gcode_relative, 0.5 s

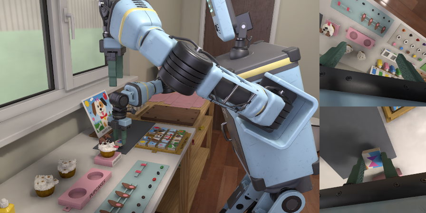R 564 -204 43, 0 -1 -100, -85 52 -1, 36. L 504 203 437, 0 0 -100, 0 100 0, 110. Base. Camera 365 1017 605, 1 -95 -30, -100 -1 2

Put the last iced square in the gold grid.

T1 G91 G1 X-35.9 Y-37.7 Z8.3 A0.0 B-0.2 C-42.7 S34.6
